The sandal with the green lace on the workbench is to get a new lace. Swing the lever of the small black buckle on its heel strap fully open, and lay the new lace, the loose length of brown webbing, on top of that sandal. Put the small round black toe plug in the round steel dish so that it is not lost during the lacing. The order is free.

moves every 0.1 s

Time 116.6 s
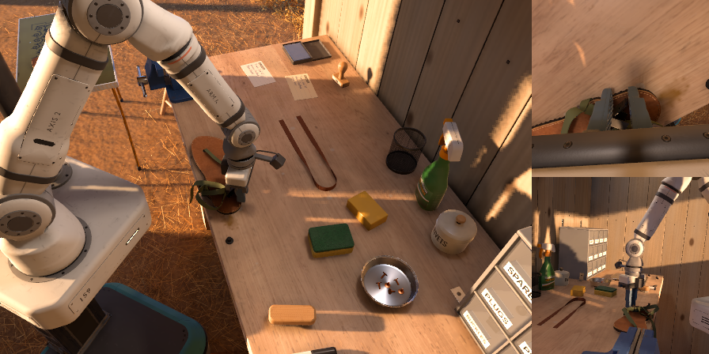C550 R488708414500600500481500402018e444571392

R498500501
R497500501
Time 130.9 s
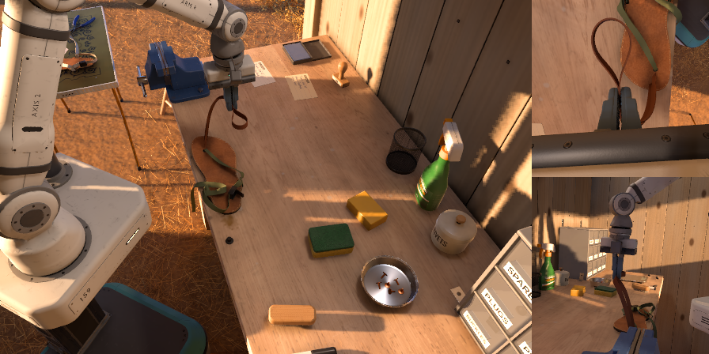C550 R481674454500600500405500468002e425563400

R503522472
R503522467
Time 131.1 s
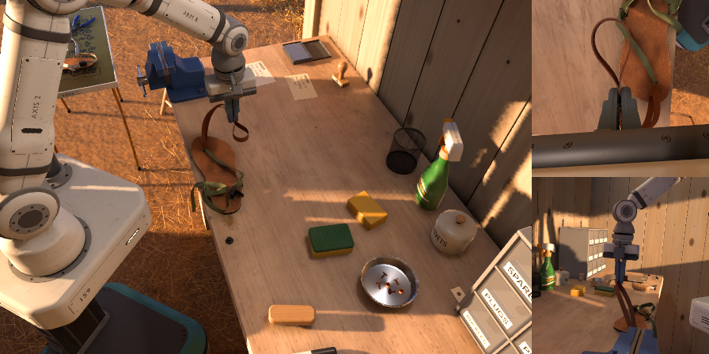C550 R481678448500600500405500468002e426563399

R502522464
R501522463
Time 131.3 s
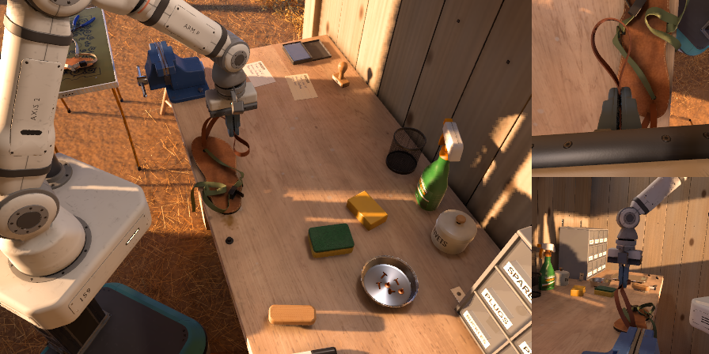C550 R482683440500600500405500468002e427563397

R499523464
R498523465
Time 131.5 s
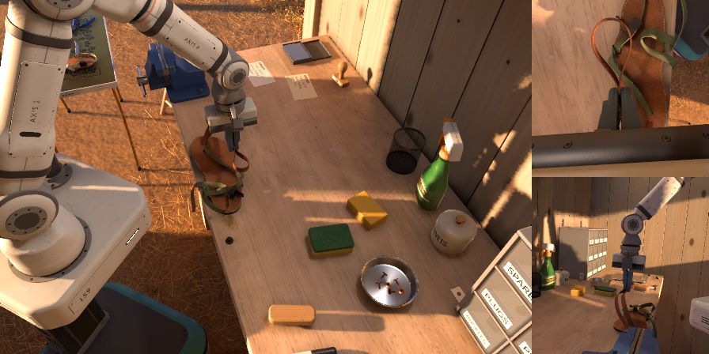C550 R482688433500600500405500468002e428563395

R496524466
R495525467
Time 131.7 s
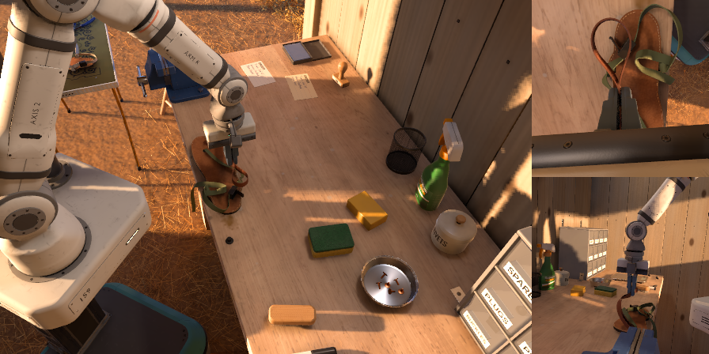C550 R481693426500600500405500468002e430563393

R492525469
R490524472
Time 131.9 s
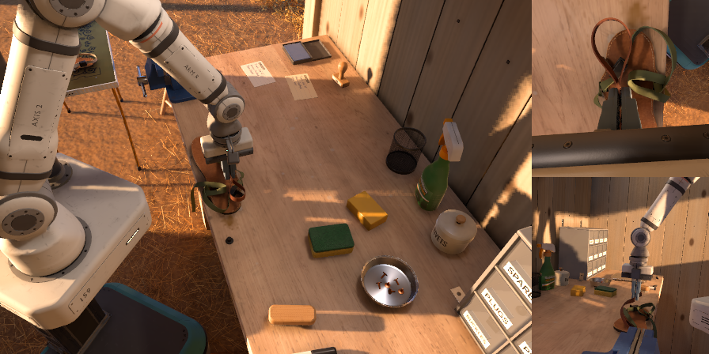C550 R479699419500600500405500468002e432564392

R490519479
R491514486
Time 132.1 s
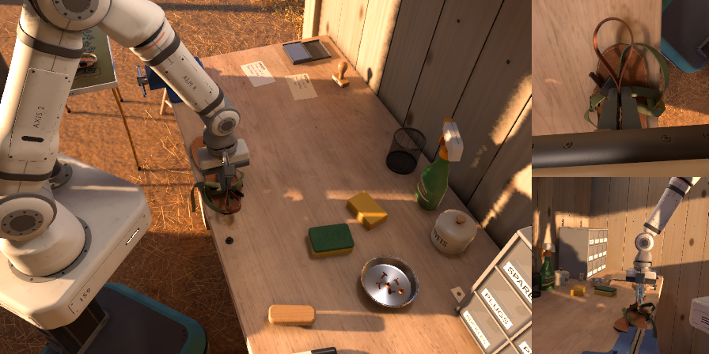C550 R477703415500600500405500468002e434565391

R494507493
hold
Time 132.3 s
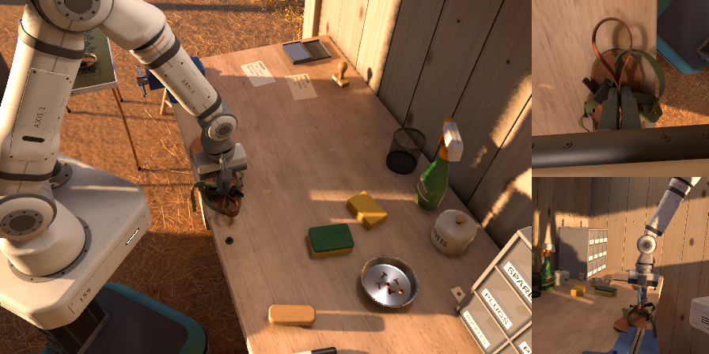C550 R476704414500600500405500468002e435565391

hold
hold
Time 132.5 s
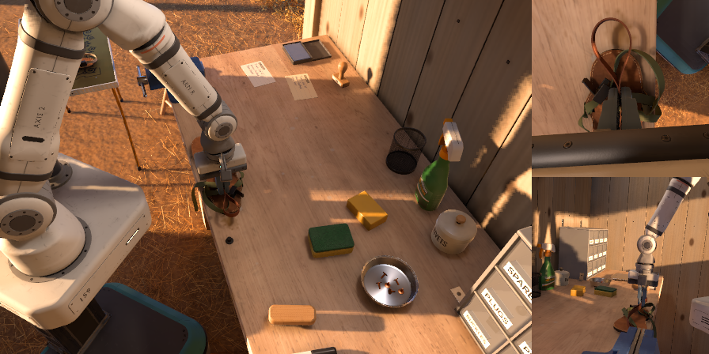C550 R476704414500600500405500468002e435565391

hold
hold
R500500500500500500540
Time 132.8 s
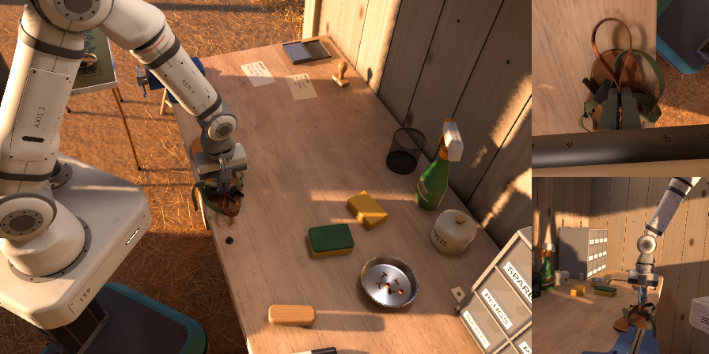C550 R476704414500600500405500468002e435565391

R500500500500500500540
R500500500500500500540
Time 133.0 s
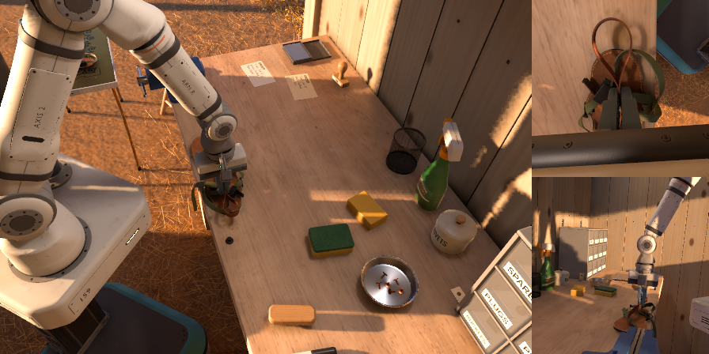C550 R476704414500600500405500468004e435565391

R500500500500500500540
R500500500500500500537
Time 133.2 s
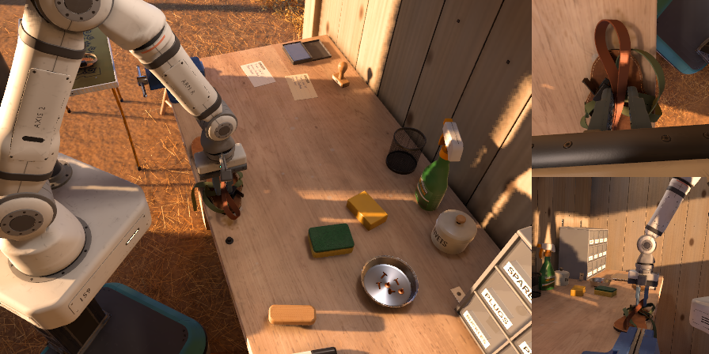C550 R476704414500600500405500468021e435565391

hold
hold
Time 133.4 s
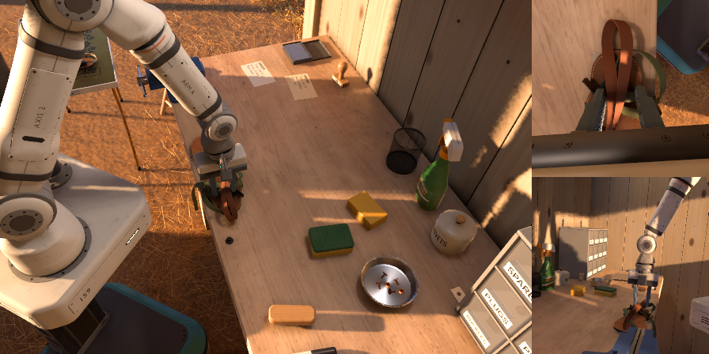C550 R476704414500600500405500468039e435565391

hold
hold
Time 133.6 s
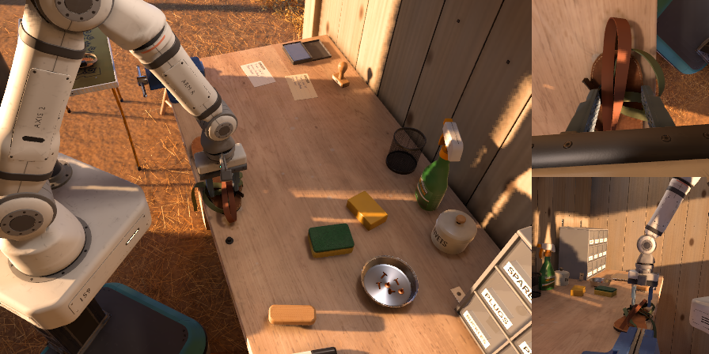C550 R476704414500600500405500468049e435565391

hold
hold
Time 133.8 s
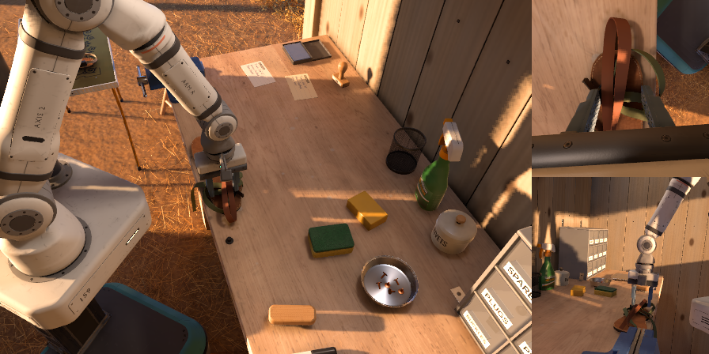C550 R476704414500600500405500468049e435565391

hold
R500490500
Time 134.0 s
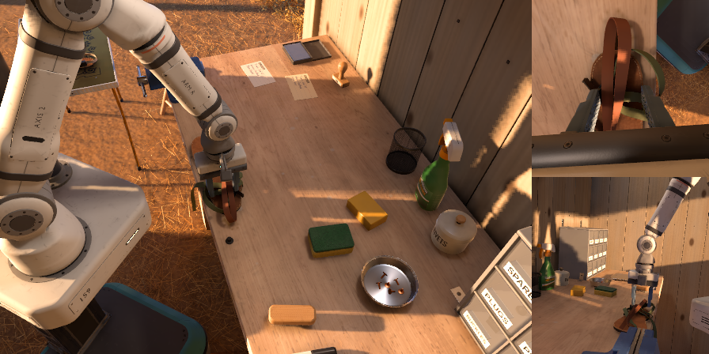C550 R476704414500600500405500468049e435565391

R500479500
R500469498500499500500
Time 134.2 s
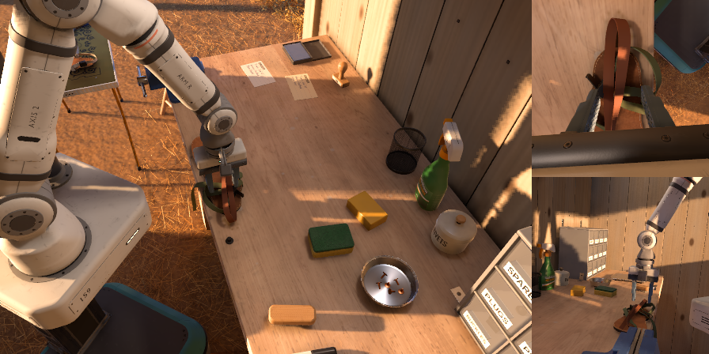C550 R476698414500600500405500468049e432563389

R500468494500497500478
R502477485500494500500
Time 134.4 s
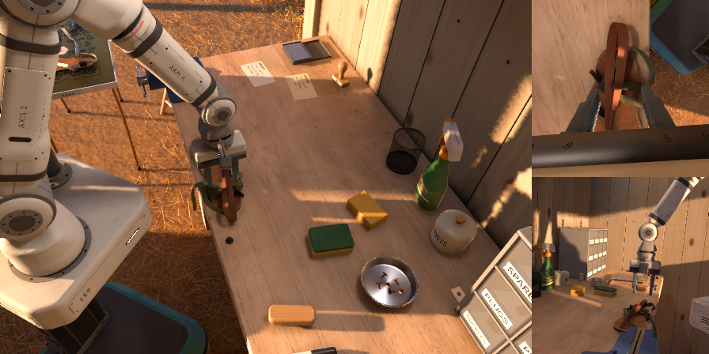C550 R476691412500600500406500465049e427560386

R504490475500491500500
R506505462500488500500
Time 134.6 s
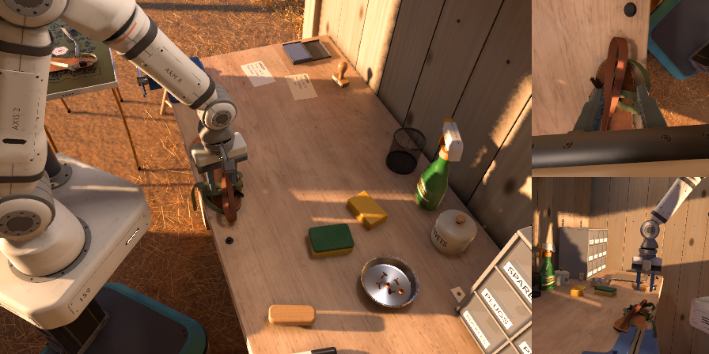C550 R477690406500600500409500458034e425559383

R508515454500486500500
R507520454500485500500
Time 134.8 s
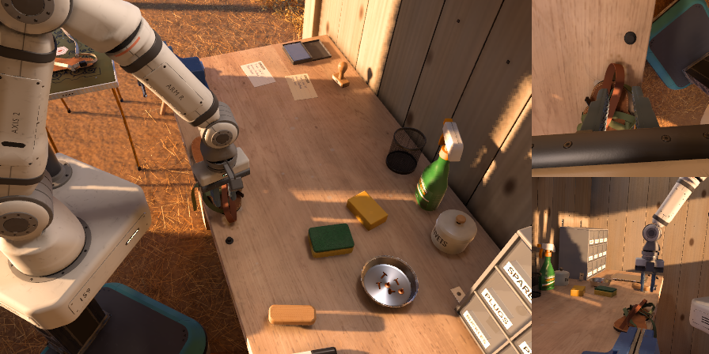C550 R479694396500600501414500449027e427559380

R506521459500486500500
R504518469499490500500
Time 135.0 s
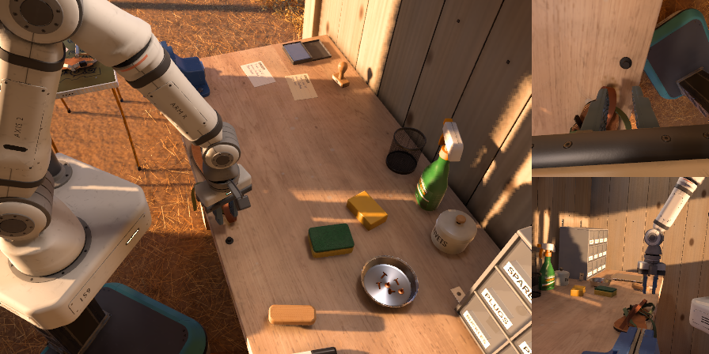C550 R480699388500600501419500441027e432560377

R503514479499493500500
R501508490
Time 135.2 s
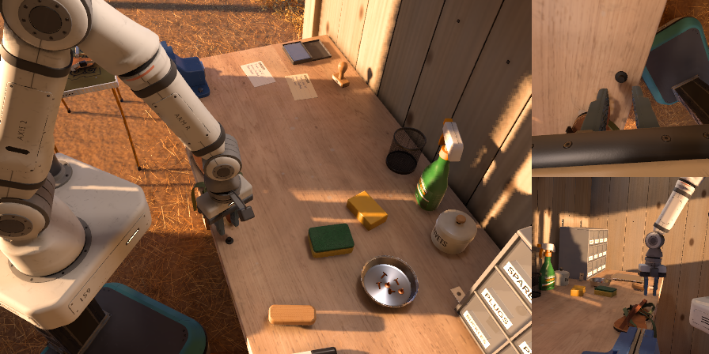C550 R481701384500600500422500437027e435562375

R500502496
hold
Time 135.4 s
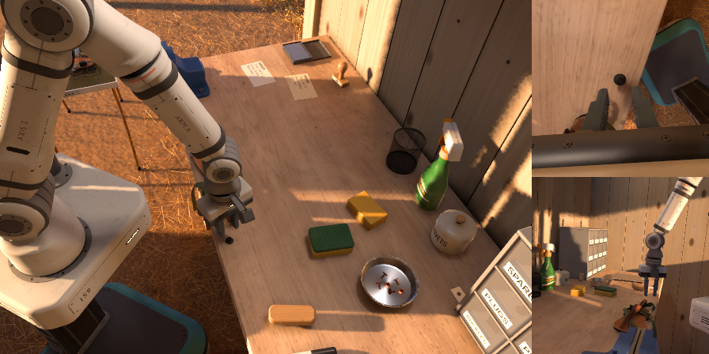C550 R481701384500600500422500437027e435562375

hold
R501508500
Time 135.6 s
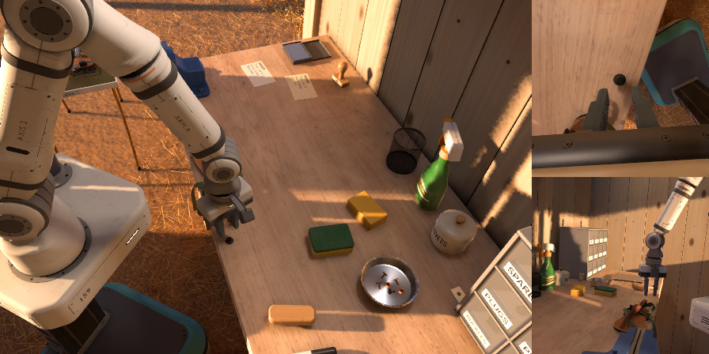C550 R481701384500600500422500437027e435562375

R501516500
R501519500
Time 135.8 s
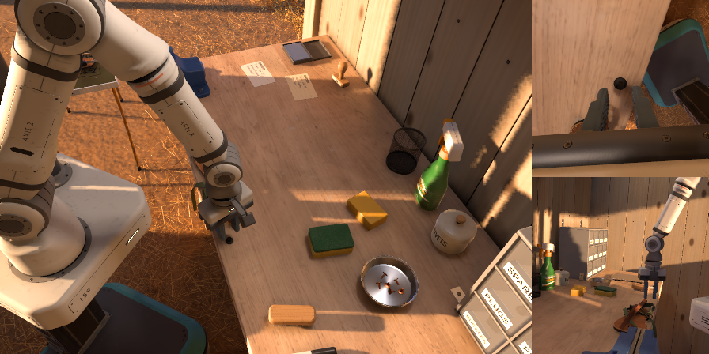C550 R481706384500600500422500437027e438564375

R500518499
R499515499
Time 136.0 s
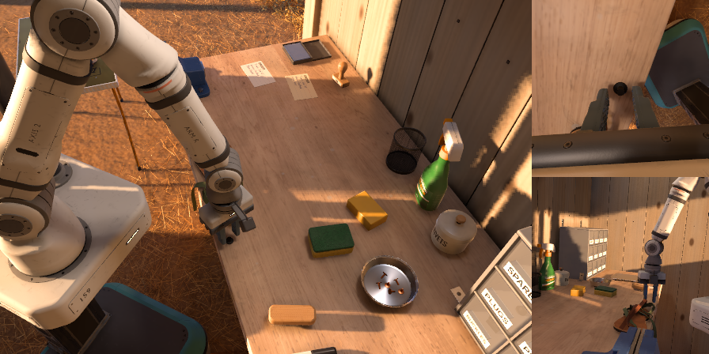C550 R481709384500600500422500437027e442566376

R499512500
R500507500
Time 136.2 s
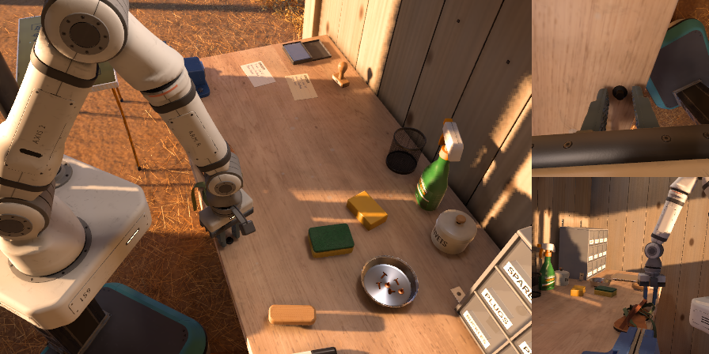C550 R481712384500600500422500437027e444567376

hold
hold
R500499500500500500479
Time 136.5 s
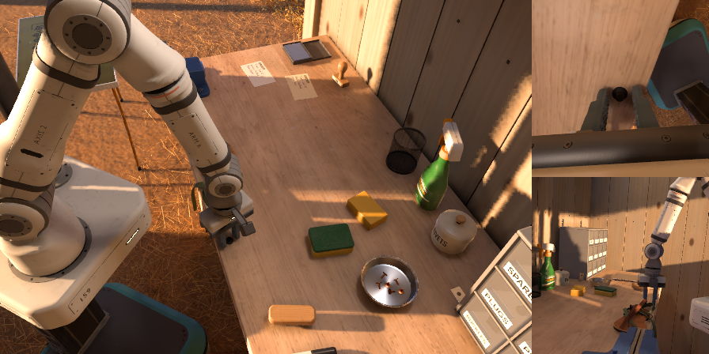C550 R481712384500600500422500437027e445568377

hold
hold
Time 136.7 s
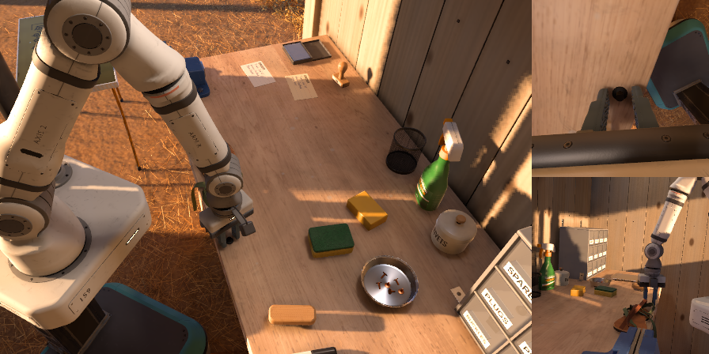C550 R481712384500600500422500437022e445568377

hold
hold
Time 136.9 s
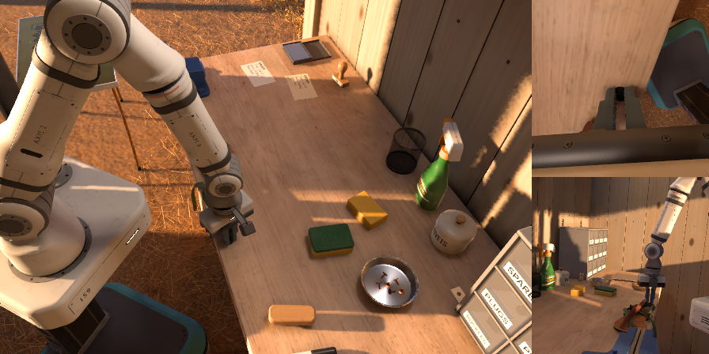C550 R481712384500600500422500437009e445568377

hold
hold
R500500500500500500497
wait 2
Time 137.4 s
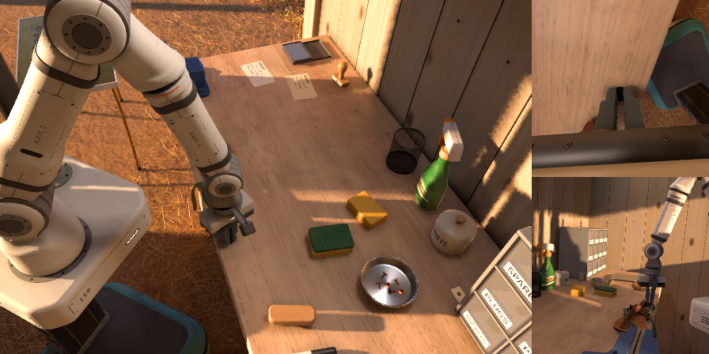C550 R481712384500600500422500437007e445568377

hold
hold
R502489500500499500500
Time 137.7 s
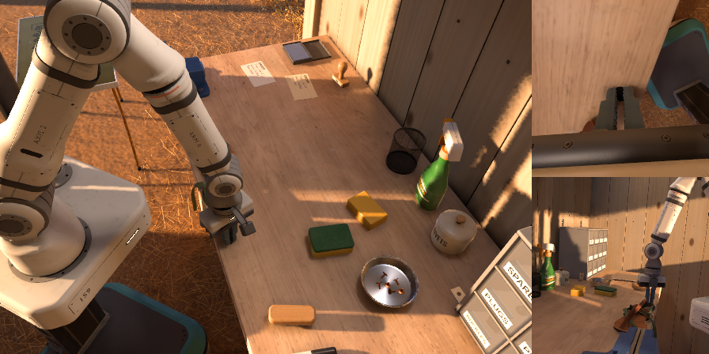C550 R481712384500600500422500437007e445568377

R505478499500498500500
R509466497500497500500
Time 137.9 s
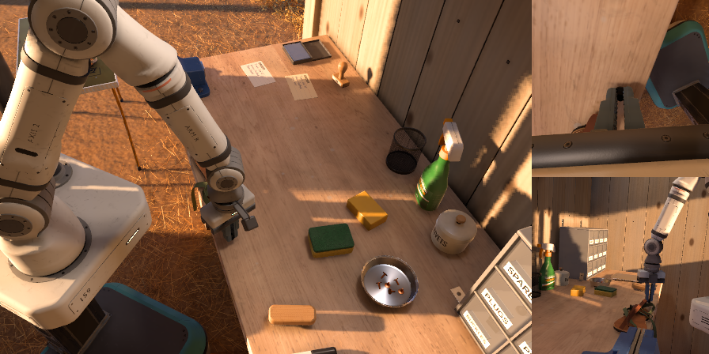C550 R482706383500600500423500436007e441565376

R514461495500496500500
R526463493500495500500
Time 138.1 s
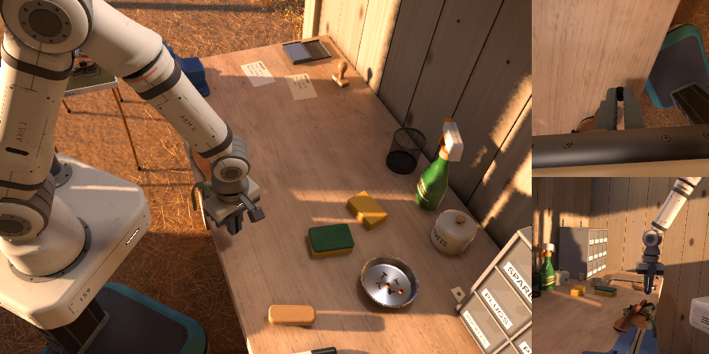C550 R486697382500600500425500434007e435562374

R535472490500495500500
R544483487500495500500
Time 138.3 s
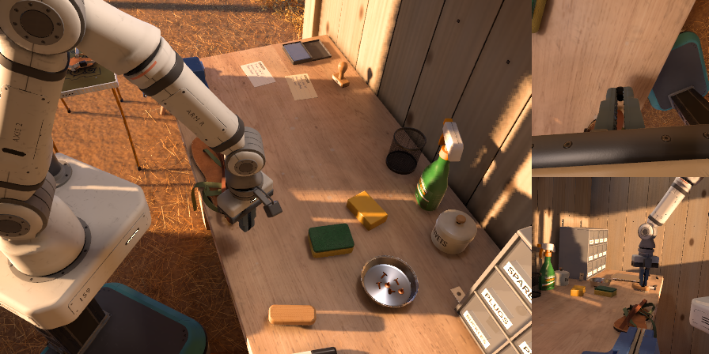C550 R494692380500600500428500431007e434561372

R548492485500495500500
R550498484500495500500
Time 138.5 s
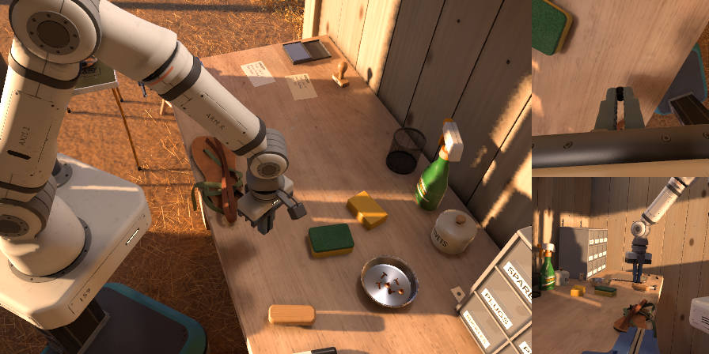C550 R504690377500600500431500428007e439564371

R550500484500495500500
R550500485500496500500
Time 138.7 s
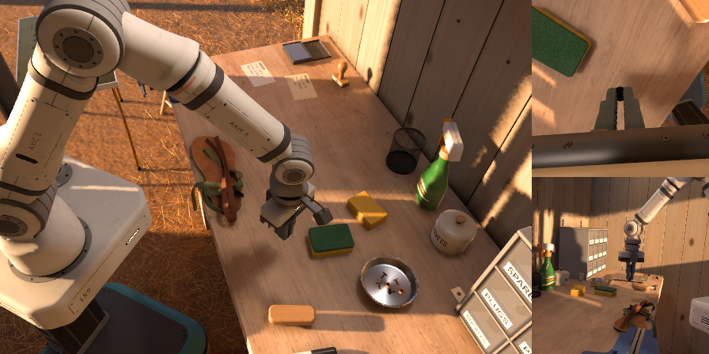C550 R515691373499600500433500426007e445568370

R550500485500496499500
R550500485500495499500
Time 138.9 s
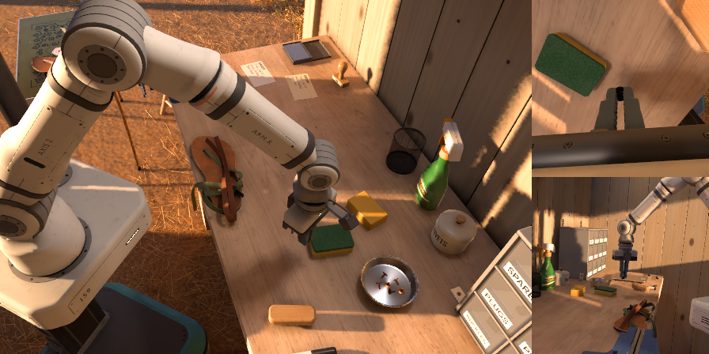C550 R526690370500600500435500424007e452572368

R550501484500495499500
R550501485500496500500
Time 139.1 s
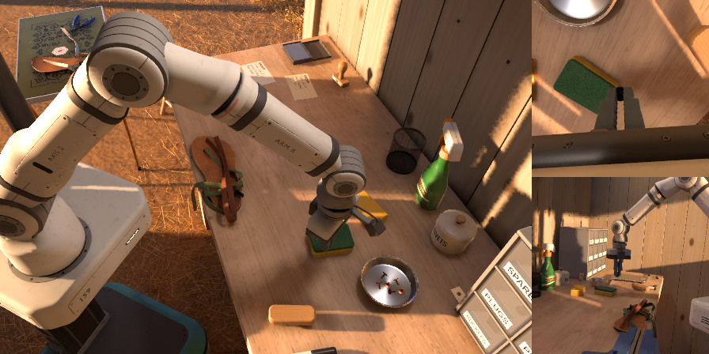C550 R536691367500600500438500421007e458578367

R549502485500496500500
R547504485500496499500
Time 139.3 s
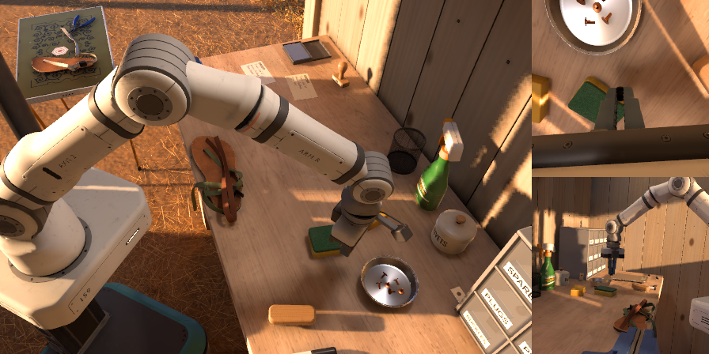C550 R547691364499600500441500420007e465585365

R544507486500496499500
R535507490500497499500
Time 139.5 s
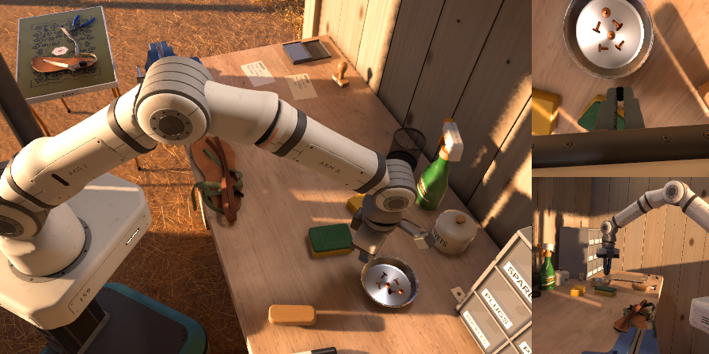C550 R555693361499600500443500418007e471592364

R524506493500498499500
R512502496
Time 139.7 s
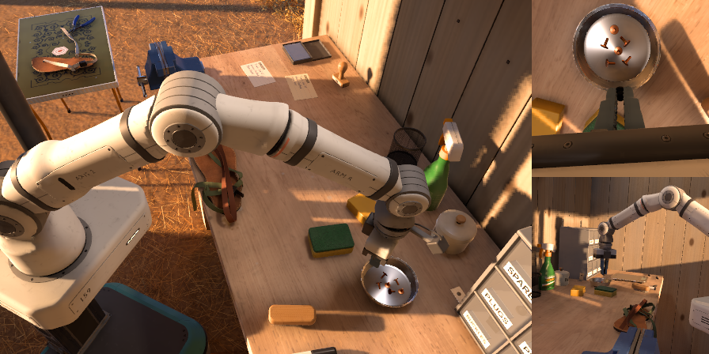C550 R560694360500600501444500417007e474597363

hold
hold
hold
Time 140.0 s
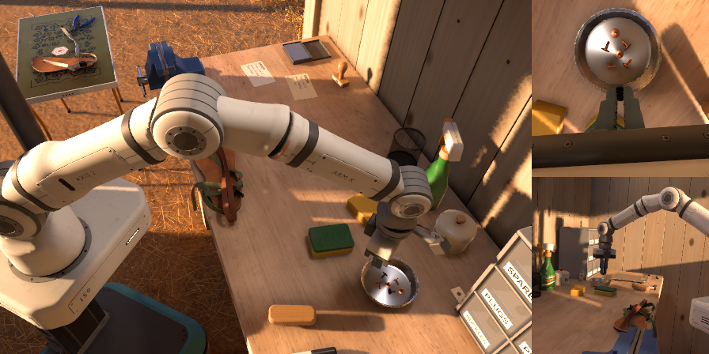C550 R560694359500600500444501417007e475598362

hold
R500509500
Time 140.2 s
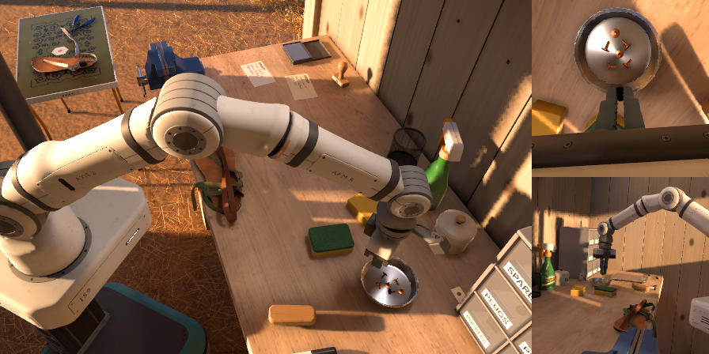C550 R560694360500600500444501417007e475598362

R500518500
R500522500
